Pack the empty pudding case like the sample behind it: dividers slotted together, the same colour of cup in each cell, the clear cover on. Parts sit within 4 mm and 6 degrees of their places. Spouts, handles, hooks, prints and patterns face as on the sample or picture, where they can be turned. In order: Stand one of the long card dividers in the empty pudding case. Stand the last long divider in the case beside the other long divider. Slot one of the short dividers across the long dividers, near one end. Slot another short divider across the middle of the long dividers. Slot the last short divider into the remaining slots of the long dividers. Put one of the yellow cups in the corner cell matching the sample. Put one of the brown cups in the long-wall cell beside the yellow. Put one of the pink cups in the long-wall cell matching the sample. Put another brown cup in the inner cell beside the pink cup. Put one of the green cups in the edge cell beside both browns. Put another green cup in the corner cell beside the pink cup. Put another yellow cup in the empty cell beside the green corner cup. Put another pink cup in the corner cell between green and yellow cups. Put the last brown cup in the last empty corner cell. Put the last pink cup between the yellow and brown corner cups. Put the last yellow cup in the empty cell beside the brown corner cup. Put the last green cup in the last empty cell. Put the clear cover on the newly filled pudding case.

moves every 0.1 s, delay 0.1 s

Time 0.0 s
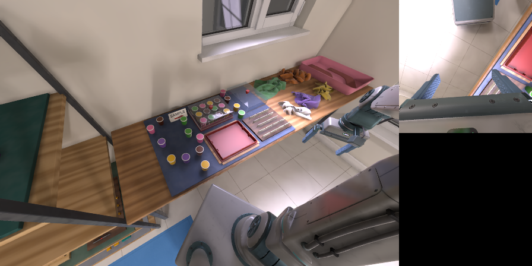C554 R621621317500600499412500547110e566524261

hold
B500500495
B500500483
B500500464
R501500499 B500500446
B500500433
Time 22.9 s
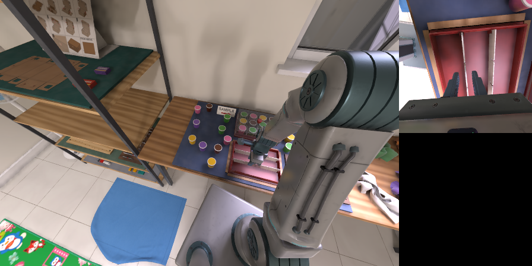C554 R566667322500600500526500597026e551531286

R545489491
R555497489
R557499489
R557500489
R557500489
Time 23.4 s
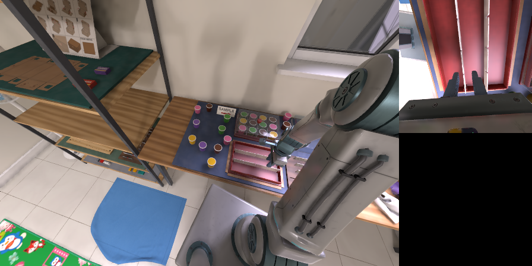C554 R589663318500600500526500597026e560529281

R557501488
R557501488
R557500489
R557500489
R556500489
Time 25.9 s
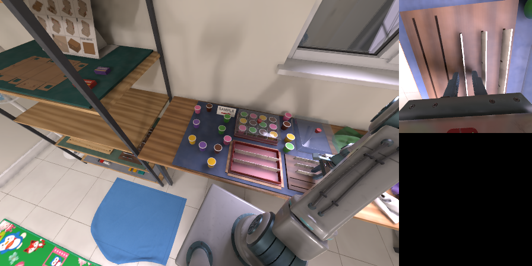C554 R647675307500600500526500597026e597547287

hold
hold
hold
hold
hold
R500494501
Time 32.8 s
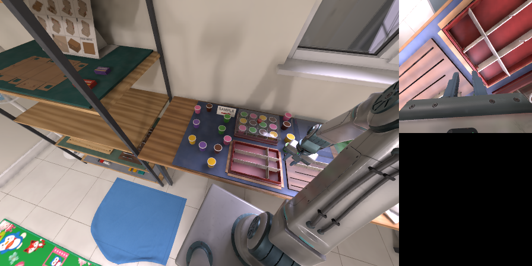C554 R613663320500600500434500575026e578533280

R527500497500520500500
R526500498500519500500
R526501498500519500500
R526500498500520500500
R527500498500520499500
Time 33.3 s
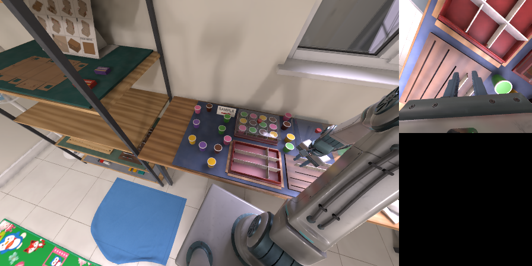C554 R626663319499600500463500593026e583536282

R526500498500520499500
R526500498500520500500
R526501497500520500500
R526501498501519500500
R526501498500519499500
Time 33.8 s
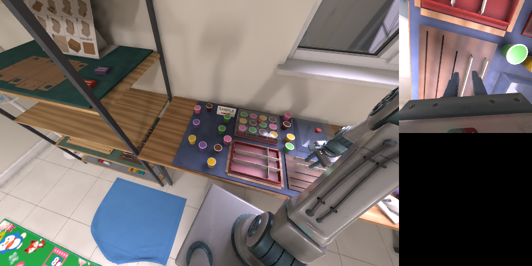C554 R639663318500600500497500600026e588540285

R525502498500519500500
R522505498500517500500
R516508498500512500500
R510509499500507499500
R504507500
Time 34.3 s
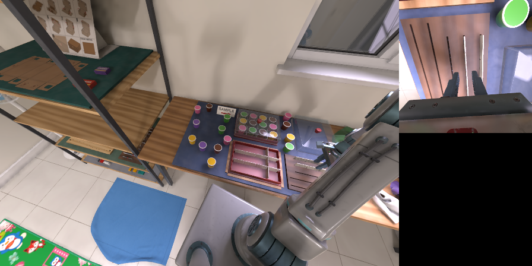C554 R649666317499600500524501597026e593545288

R501503500
R500500500500500500500
hold
hold
R499504500
R500509500
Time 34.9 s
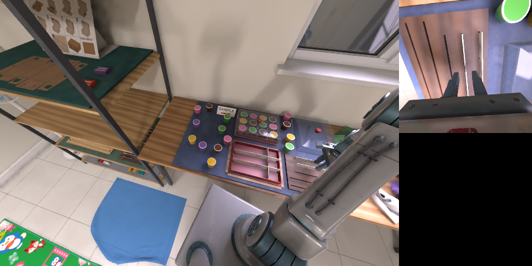C554 R650667317500600500526500597026e594546289

R500515500
R501518501
R500517500
R500513500
hold
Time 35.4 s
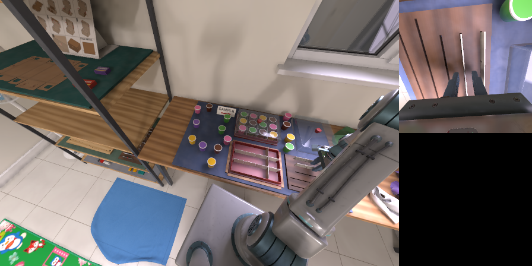C554 R650674317500600500526500597026e597550291

hold
R500500500
R500500500500500500474
hold
hold
hold
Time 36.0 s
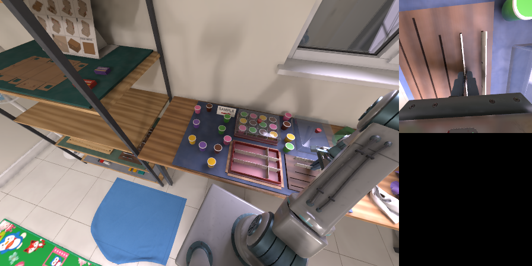C554 R650675317500600500526500597001e598550291

hold
hold
R500493501
R500485501
R500473501
R499466501501499500500
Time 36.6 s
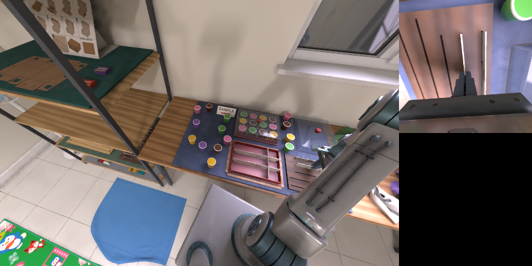C554 R650673317500600499526501597001e596549291

R492467501501495500500
R483474501500490500500
R473484503499485500500
R468491504499481500500
R466497504500479501500
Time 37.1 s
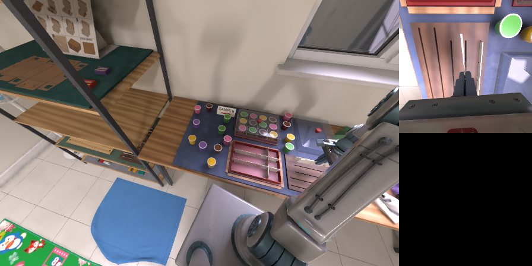C554 R644659318500600500514500599001e588540285

R466500503500479501500
R466500503500479500500
R466500504500479500500
R466500504500479500500
R466500504500480500500
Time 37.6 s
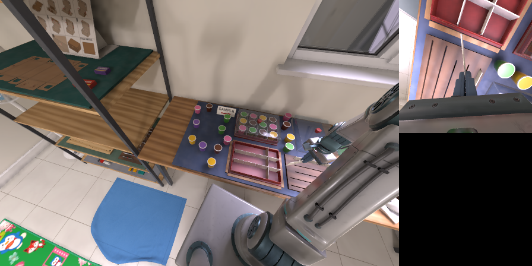C554 R627658319500600500478500598001e581535281

R465500504500480500500
R465500505500479501500
R466500504499479501500
R466500504500479500500
R465500505500479500500
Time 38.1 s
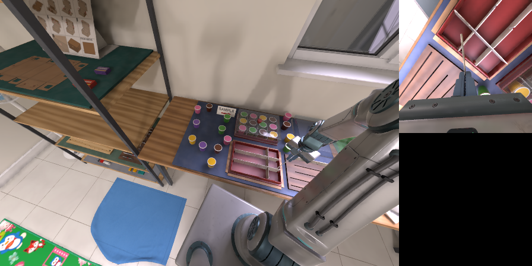C554 R610659321500600500445500584001e574531279

R465500504500479500500
R465500504500479500500
R465500504500479500500
R466500504500480501500
R466500504500480501500
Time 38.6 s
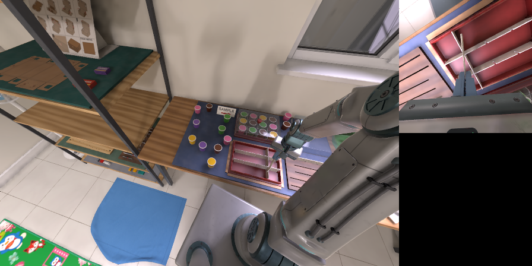C554 R593658323500600500419500558001e568529277

R467501504500480500500
R469503504500481500500
R477507503500486500500
R485509501500491501500
R493507500
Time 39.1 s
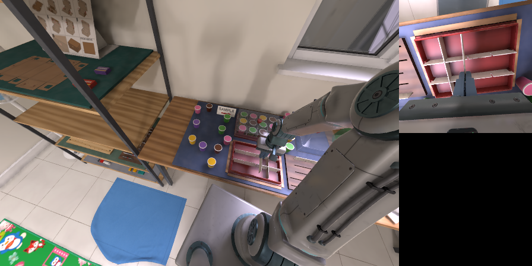C554 R578660325500600500405500530001e564528277

hold
R500500500500500500500
hold
hold
R501506500
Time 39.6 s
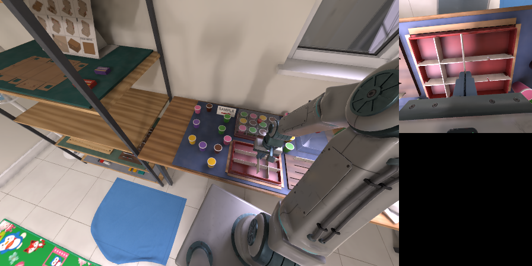C554 R576661325499600500403499526001e564529278

R501512500
R500517500
R500516500
R500516500
R500516500
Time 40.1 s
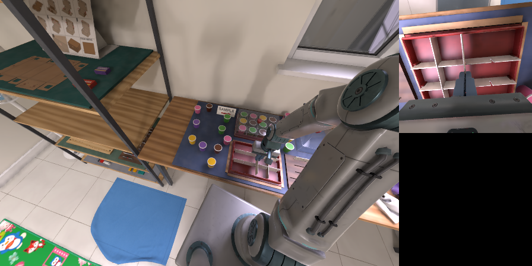C554 R576667325499600500403499526001e566531283

R500516500
R500514499
R500509499
R500504499499500500500
hold
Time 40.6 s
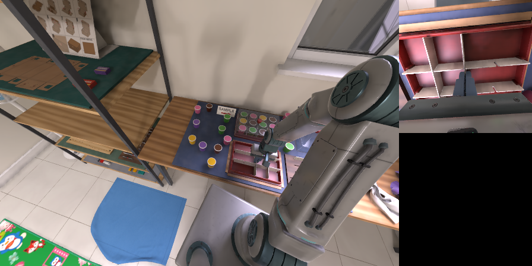C554 R576673325499600500403499526001e568535289

hold
hold
R500501499499500500517
hold
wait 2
R500499500
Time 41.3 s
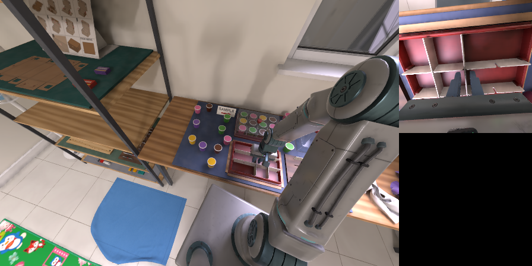C554 R576673325500600500403500526018e568535289

R500493500
R500485500500500500508
R504477500500502500500
R510475500500506500500
R519480501500511500500
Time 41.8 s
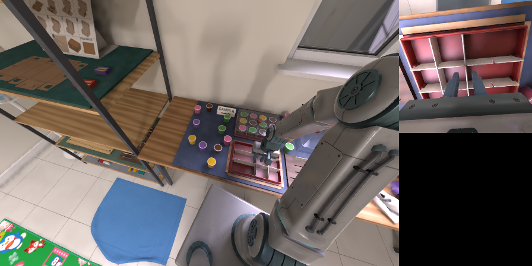C554 R577667325500600499404500528026e566532285

R527488500500516500500
R532495500500519500500
R534499500500520500500
R534500500500520500500
R534500501500520500500
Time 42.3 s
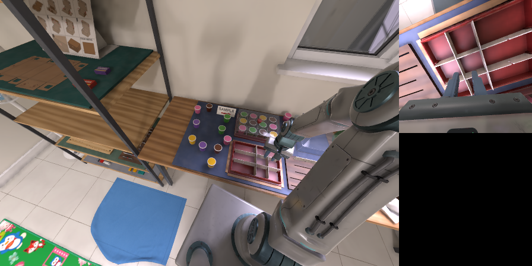C554 R591663325500600500416500554026e569531281

R534500500500519500500
R534501500500519500500
R535500500500520499500
R534500500500520499500
R534500501500520499500
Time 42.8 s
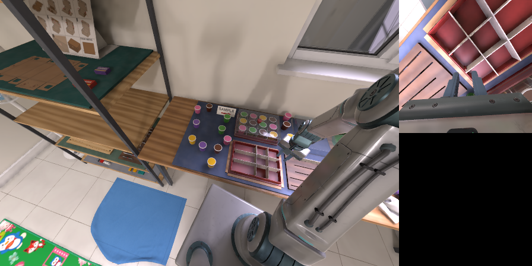C554 R608663326500600499439500579026e575534283

R534501500500520500500
R534501501501520500500
R534500500501520500500
R533500500500519500500
R534500500500519500500
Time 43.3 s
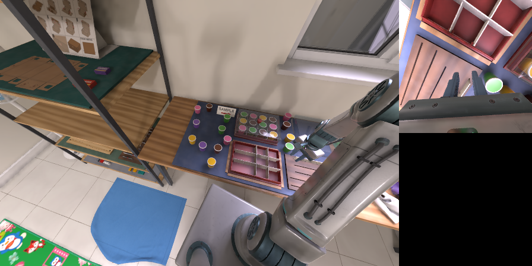C554 R625663326499600500470500595026e581538286

R534500501500520499500
R534500501500520499500
R533500501500520500500
R534501500500519500500
R533502499500519500500
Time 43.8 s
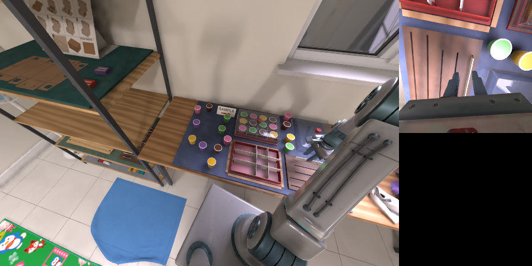C554 R641663326499600500504500600026e588543290

R530505500500517500500
R522508501500513499500
R513510500500508499500
R505507500
hold
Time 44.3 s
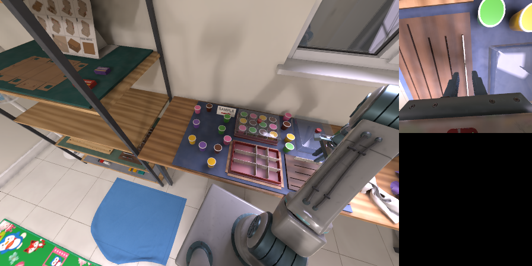C554 R653667326500600499526501597026e594550294

hold
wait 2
R500504500
R500509500
R500515500
R501518500
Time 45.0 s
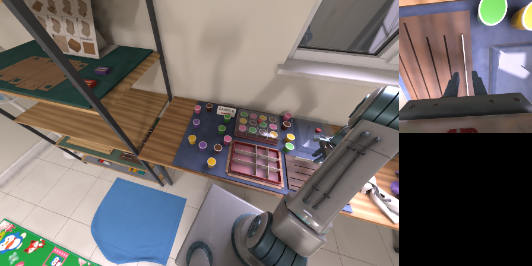C554 R653668327500600499526500597026e595551295

R500517500
R500512500
R500507500
hold
hold
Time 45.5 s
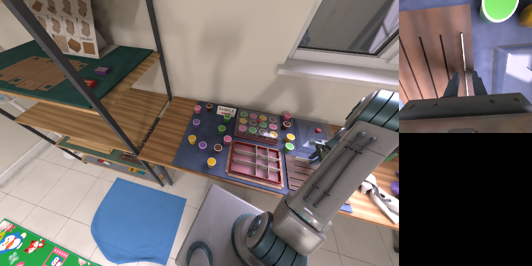C554 R653675326500600499526500597026e598555297

R499499500500500500474
hold
hold
hold
hold
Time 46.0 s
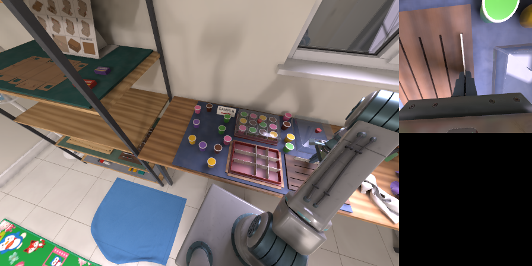C554 R653675326500600499526500597001e597555297

hold
R500493500
R500486500
R500474500
R498467500501499500500
R490465501501495500500
R480472500500490500500
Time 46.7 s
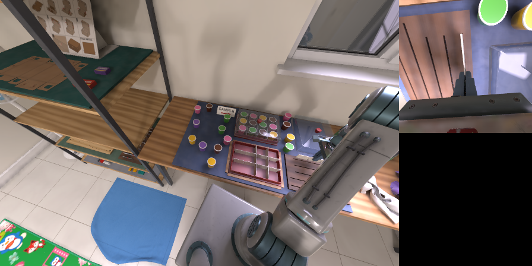C554 R652667327500600500526500597001e594550294

R469483501499485500500
R462493502499482500500
R458498502500480501500
R457500502500479501500
R457500501500479500500
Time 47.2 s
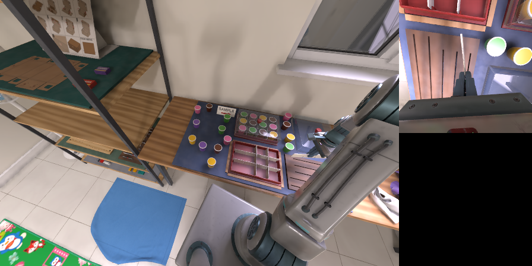C554 R637659327500600500500500600001e585540289

R457500501500479500500
R457500501500479500500
R458500501499479500500
R457500502499479500500
R457500502500479501500
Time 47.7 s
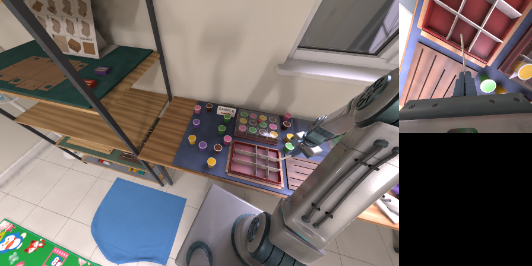C554 R616659328500600500465500594001e575534284

R457500502500479501500
R457500501500479501500
R457500502500479500500
R457500501500480500500
R458500501500480500500
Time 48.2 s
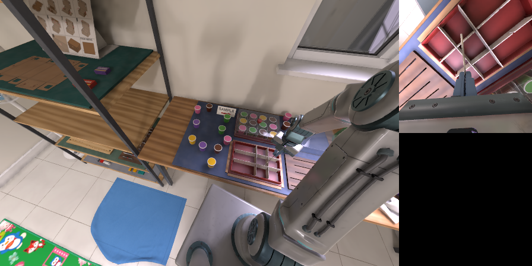C554 R595659328500600500433500575001e568531281

R458500502500479500500
R457500502500479500500
R457500501500479501500
R458501501500480501500
R462503501500481500500
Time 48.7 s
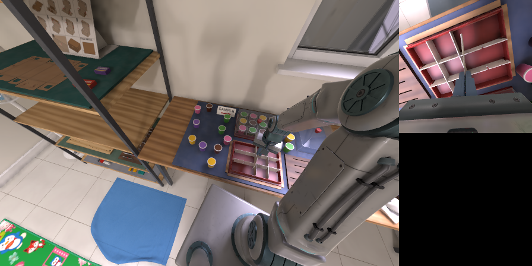C554 R574658329500600500411500546001e561528279

R471506502500486500500
R482509501500491500500
R492507500
hold
hold
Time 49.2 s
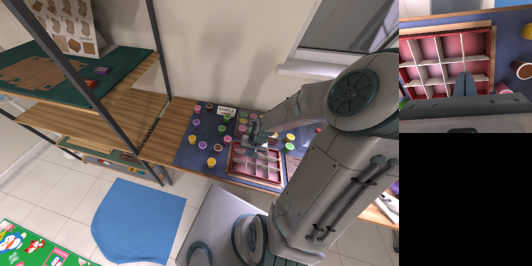C554 R561661329500600500403500526001e557529281

R501500500
hold
hold
R500506500
R500512500499500500500
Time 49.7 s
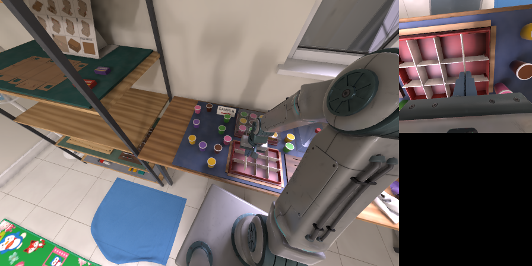C554 R561662329500600500404500526001e557529281

R501517500
R501517500
R500516499
R500517499
R500516500
